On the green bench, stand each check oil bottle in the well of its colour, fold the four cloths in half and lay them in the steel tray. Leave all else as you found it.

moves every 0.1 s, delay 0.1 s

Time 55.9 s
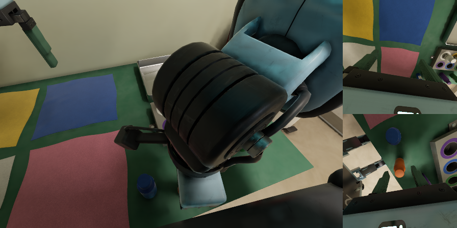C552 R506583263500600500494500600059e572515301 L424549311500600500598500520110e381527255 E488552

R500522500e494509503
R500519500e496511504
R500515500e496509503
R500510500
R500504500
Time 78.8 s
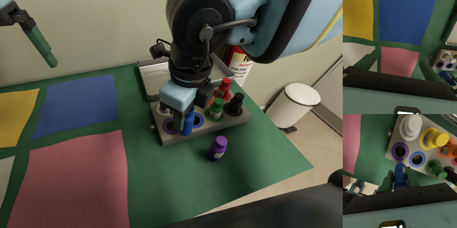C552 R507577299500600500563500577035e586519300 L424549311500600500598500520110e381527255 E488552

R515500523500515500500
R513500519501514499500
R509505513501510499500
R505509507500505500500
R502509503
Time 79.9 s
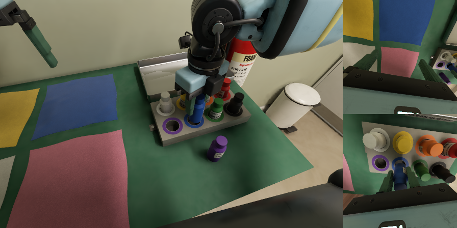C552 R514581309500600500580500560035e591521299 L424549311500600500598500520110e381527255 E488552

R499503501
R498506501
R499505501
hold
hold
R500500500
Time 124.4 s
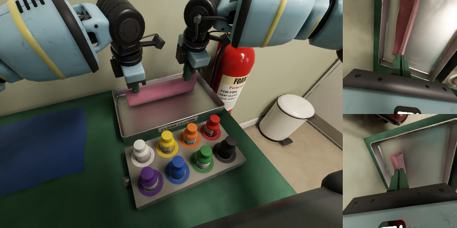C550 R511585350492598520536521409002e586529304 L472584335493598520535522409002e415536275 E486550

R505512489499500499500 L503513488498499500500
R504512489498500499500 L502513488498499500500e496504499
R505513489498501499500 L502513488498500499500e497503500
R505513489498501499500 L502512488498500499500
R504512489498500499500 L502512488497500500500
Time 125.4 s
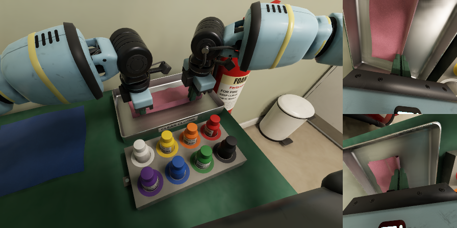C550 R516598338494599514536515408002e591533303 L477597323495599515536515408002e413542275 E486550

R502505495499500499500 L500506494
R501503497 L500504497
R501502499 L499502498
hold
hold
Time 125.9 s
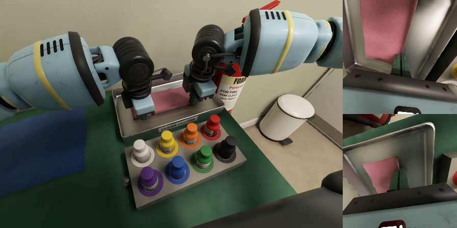C550 R517600337495599513536514408002e592533303 L477599321495599513536514408002e413543275 E486550

hold
R500500499500500500522 L498501499500500500522
hold
hold
hold
hold
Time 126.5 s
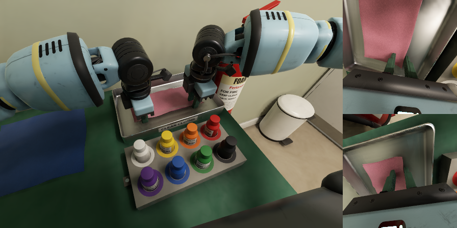C550 R517600336495599513536514408024e592533303 L477599321495599513536514408024e412543275 E486550

hold
R500500500
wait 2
R500496500499500500503 L500496500499500500503
R500492499498500499505 L500492499498500500505
R500489499 L501488499498500499500
R500487498498500499506 L501486499498500499506
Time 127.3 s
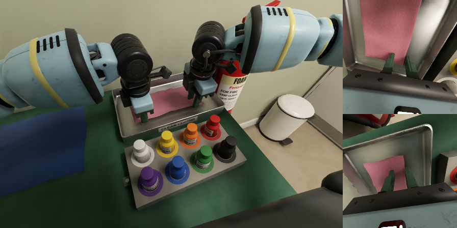C550 R517597336496599512536512408029e591532303 L477596321496599511536512407029e413542275 E486550

R500484499497500499500 L501484499497500499500
R500481500496500499508 L501482500497500499508
R500478500495500499500 L500478501496500498500
R499476501495500498506 L499476501495500498506
R499478501495500498500 L499479501495500498500e505488501
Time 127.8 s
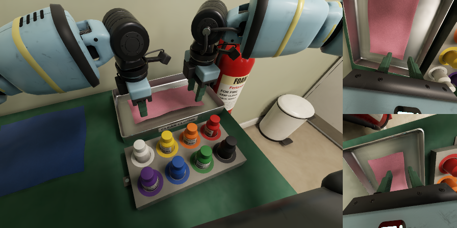C550 R517585336499600503536504407049e589528303 L477584321499600503536504407049e414538275 E486550

R500483501496500498500 L500483501496500498500
R500490501 L500489501
R500495500499500500500 L500495500499500500500
R500498500
hold
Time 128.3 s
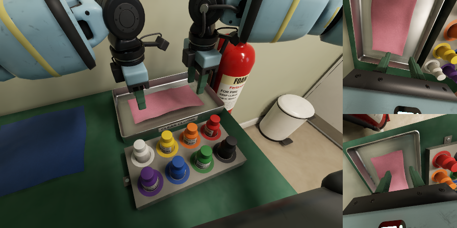C550 R517581336500600500536500407049e587526303 L477580321500600500536500407049e415534275 E486550

hold
hold
B500502505
B501507519
B501514536
R497500500500500499500 B502518546
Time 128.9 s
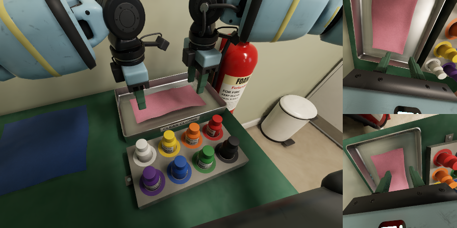C550 R516581337499600500536500407049e586526303 L477580321499600500536500407049e414534275 E486550

L497500500 B502517543
B501511529
hold
hold
hold
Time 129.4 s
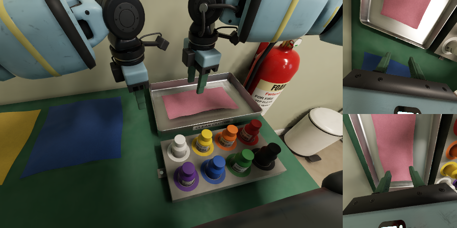C550 R517581337500600500536500407049e587526303 L477580321500600500536500407049e415535275 E486550

hold
hold
hold
hold
R493500497500501500500 L493500498500501500500
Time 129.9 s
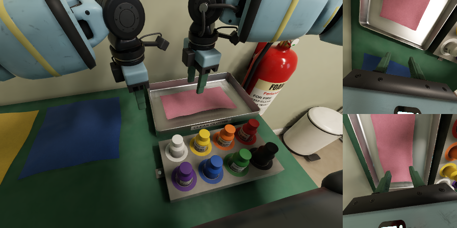C550 R517581337500600500536500407049e587526303 L477580321500600500536500407049e415534275 E486550

R484500494500502500500 L484500496500502500500
R475500491500503500500 L474501494500502500500
R469500488500503500500 L467501493500503500500
R463501486500504500500 L461501491500504500500
R459501484500505500500 L457501490499505500500e465501481
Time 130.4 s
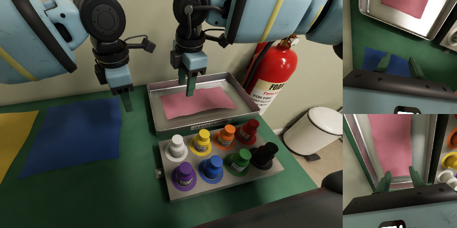C550 R503581331500600500531500405049e576525305 L462580318500600501531501405049e402536270 E486550

R457501483500505500500 L456501490499505500500e466499479
R457500484500504500500 L456501490500504500500
R458502485500504500500 L456502490500504500500
R458505486500504500500 L456504490499504500500
R457507488e460500495 L456507491
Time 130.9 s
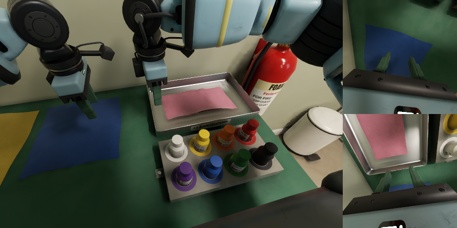C550 R482582324501600500524500403049e555525306 L441581313500600500524500403049e385538258 E486550

R457509490 L457509491
R457510491 L457510491e478504476
R458511492 L458510492e479501474
R461510493 L461511492
R465510493 L465510493
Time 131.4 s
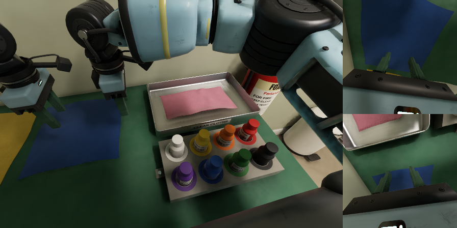C550 R457588318501600500523500403049e532529301 L416587309500600500523500403049e373541245 E486550

R473508495 L473507495
R481505497 L481505496
R489503498 L489503497
R494502499 L494501499
R497501500 L497500500
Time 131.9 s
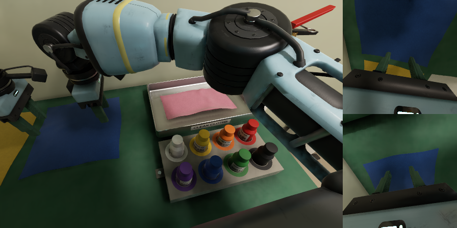C550 R447590317500600500523500403049e522532297 L406590307500600500523500403049e369543239 E486550

hold
hold
hold
R501507501 L501508501
R501515501500501500500 L501516502500501500500
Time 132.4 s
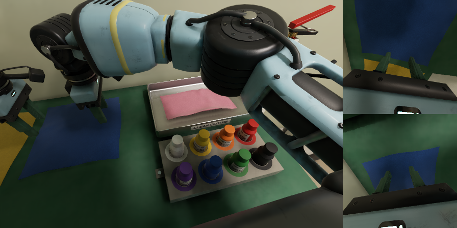C550 R447593317500600500523500403049e522532297 L406592307500600500523500403049e369543239 E486550

R501521501 L500521503
R500522501 L500521502
R500518501 L501518501
R500513501 L500514500
R500509500 L500509500
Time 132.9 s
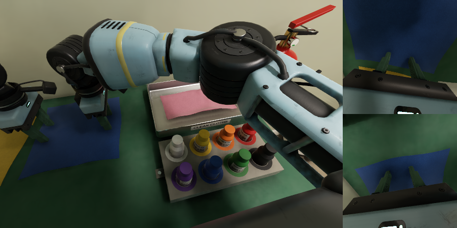C550 R447602317500600500522500402049e522538298 L406601308500600500522500402049e369547240 E486550

R500507500500501500500 L500507500
R500505500 L500505500
R500504500 L500504500
hold
R500505500
hold
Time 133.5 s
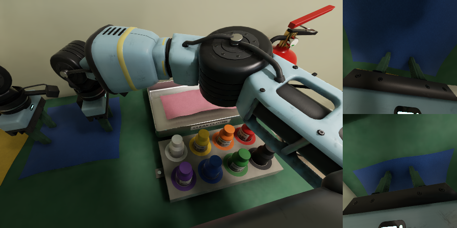C550 R447603317500600501521501402049e522538298 L406602308500600500522500402049e369548240 E486550

hold
R500505500499500500497 L500504500500501500497
hold
L500504500500500500497
L499504501
R500504499499500500494 L499504501500500500494
hold
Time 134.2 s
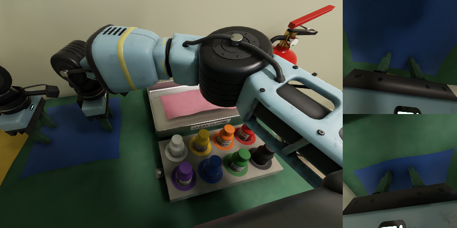C550 R447603317500600500521501402042e522539298 L406602308500600500521500402042e369548240 E486550

hold
hold
R500504500499500500495 L499504500500500500495
hold
hold
hold
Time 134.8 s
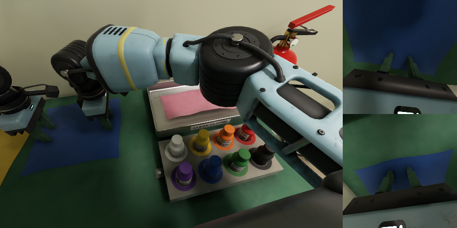C550 R447603318499600500521500402038e522539298 L406602308500600500521500402038e369548240 E486550

R501504499500500499496 L499504501500500500496
hold
hold
R500504500499500500500
R500504500499500500496 L499504500500500501495
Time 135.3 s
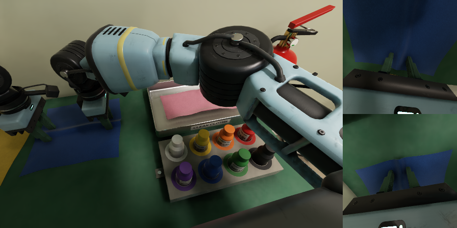C550 R447603317500600501521501402034e522538298 L406602308500600500521500402035e369548240 E486550

hold
L499504501500500500500
hold
R500504499499500500495 L499504501500500500495
hold
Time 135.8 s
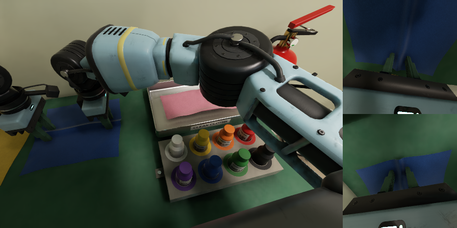C550 R447603317500600500521500402027e522539298 L406602308500600500521500402027e369548240 E486550

hold
hold
R500504500500500500495 L499503500500500500495
hold
hold
hold
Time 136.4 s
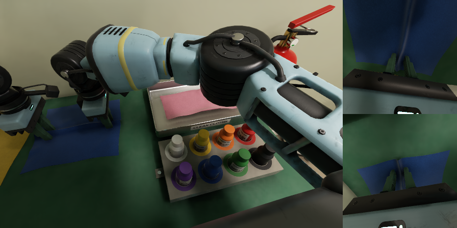C550 R447603317499600501521501402022e522538298 L406602308500600500521500402022e369548240 E486550

R500504500499500499495 L499503500500500500495
hold
hold
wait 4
R500501501500500500500 L500501501
hold
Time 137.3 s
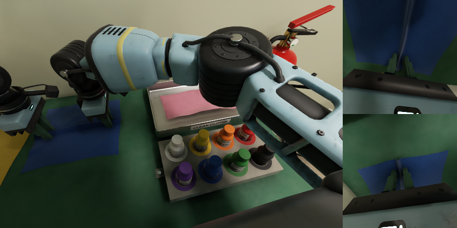C550 R447603317500600500521500402018e522538298 L406602308500600500521500402018e369548240 E486550

hold
R500501500
hold
L499502500
R500503500 L499503501
R500504499499499500494 L499504501500500500494
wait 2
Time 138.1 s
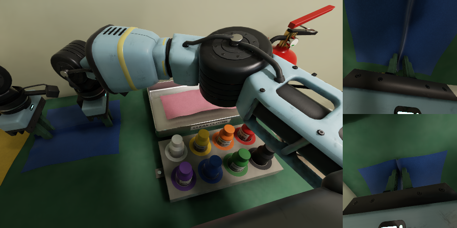C550 R447603318500600500522500402012e522539298 L406602308500600500521500402013e369549240 E486550

hold
R500504500499500500494 L499504501500500500494
R500504500499500500494 L499504501500500500494
hold
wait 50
Re500512502
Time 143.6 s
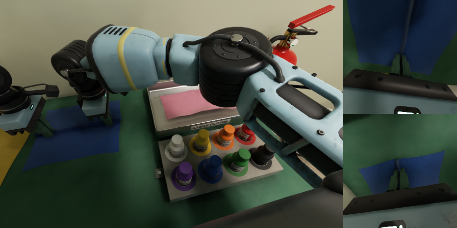C550 R447603317500600500522500402004e522539298 L406602309500600500521500402004e369549240 E486550

R500505500e502518502
Re501519502
Re500518501
R501503500 L499502499
R501501500 L499500499
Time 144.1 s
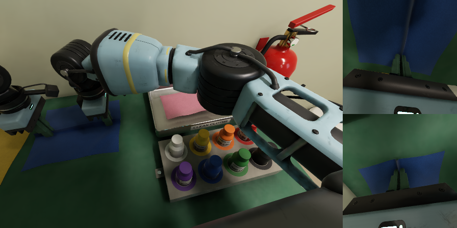C550 R447602317500600500522500402004e523546299 L406602308500600500521500402004e369548240 E486550

R500497500 L500496499
R500492500 L500491500500500500495
R500487500500500500495 L500487500
R501485501 L500485500
R500484501 L500483500
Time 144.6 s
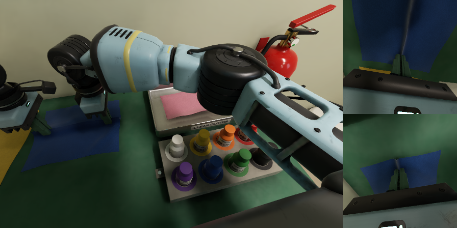C550 R447598317500600500522500402002e523543298 L406598308500600500521500402002e369547239 E486550

R500481500 L500481500
R500478499 L500478500
R500476499 L500476500
R500475500 L500475500e501486501
R500475500 L500475500
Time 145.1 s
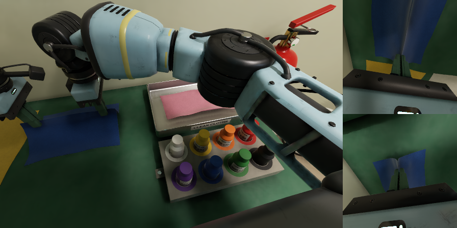C550 R447587317500600500522500402002e522537298 L406586308500600500521500402002e369541240 E486550

R500474500 L500475500
R501475500 L501475501
R502475500501500500500 L502475501501500501500
R504474502502500500500 L504474502502500501500
R506474503504500501500 L506474503504500501500
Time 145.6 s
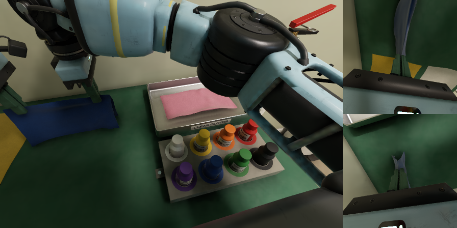C550 R448571317500600501522501402002e522529296 L407571308500600502521502402002e371536241 E486550

R508474504506500501500 L507475504505500501500
R508476504506500501500 L508476504506500501500
R508479504505500501500 L508478504506500501500
R506483504504500501500 L507483504505500501500e503488501
R505487503503500501500 L505487503503500501500e503491502
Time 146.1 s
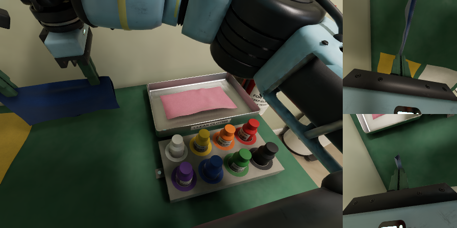C550 R452559320498599511521511403002e528522297 L411559310498599512521512403002e372530242 E486550

R503492501502500500500 L503492502502500501500e502497502
R501496501501500500500 L501496501e501498501
R500499501
hold
hold
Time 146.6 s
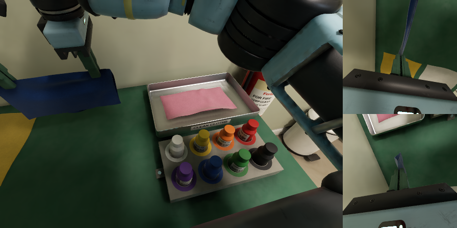C550 R453558320497599513522513403002e529521297 L412557311497599513521514403002e373529243 E486550

hold
hold
B500497491
B499491475
B498485460
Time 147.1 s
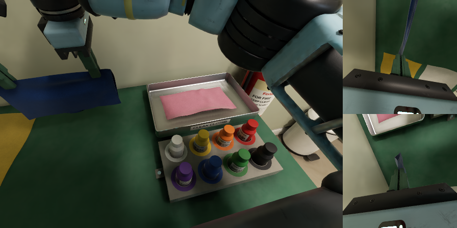C550 R453558320498599513521513403002e529521298 L412557311497599514521514403002e374530243 E486550

B497482455
R502499500 B498484462
R499499499501500500500 B499491479
R497500499
hold
